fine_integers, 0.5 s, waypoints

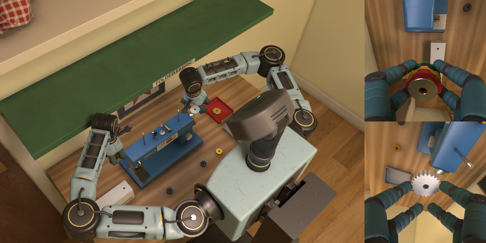R 453 -148 293, 9 -27 -96, 94 35 -1, 38, tips 19 -26 131, 19 28 131, -19 11 128, -19 -11 127. L 479 245 296, 9 0 -100, -100 0 -9, 23, tips 19 19 130, 19 -20 130, -19 -17 130, -19 16 130. Base. Camera -141 444 1349, 44 -38 -81, -65 -76 0
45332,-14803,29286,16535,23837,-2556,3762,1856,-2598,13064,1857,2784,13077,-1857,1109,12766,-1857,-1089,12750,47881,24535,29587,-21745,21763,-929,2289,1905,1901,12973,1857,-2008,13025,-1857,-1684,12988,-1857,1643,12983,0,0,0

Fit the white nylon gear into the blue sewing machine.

50924,-1235,27699,14933,24131,-1638,2314,1856,-1617,12853,1857,1247,12691,-1857,1099,12770,-1857,-1106,12723,47900,24616,29592,-21754,21776,-950,775,1854,980,12643,1757,-640,12521,-1957,-756,12672,-1957,709,12629,3,11,1
